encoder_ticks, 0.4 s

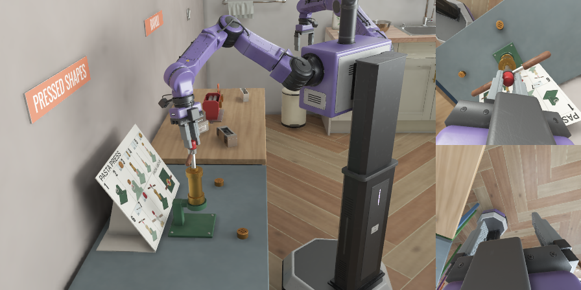R joints 132 9 -13 53 32 -93 12, 623 -386 378, 0 0 -100, 0 -100 0, 94. L joints 131 31 -95 93 68 -82 95, 69 709 323, -17 -3 -98, -14 99 0, 23. Torso joints 802. Base. Camera -981 1351 873, 74 -53 -42, -59 -80 -4
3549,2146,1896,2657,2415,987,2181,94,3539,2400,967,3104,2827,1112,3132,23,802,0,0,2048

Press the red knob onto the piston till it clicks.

3549,2147,1896,2657,2415,988,2180,94,3535,2402,974,3108,2827,1122,3128,14,802,0,0,2048
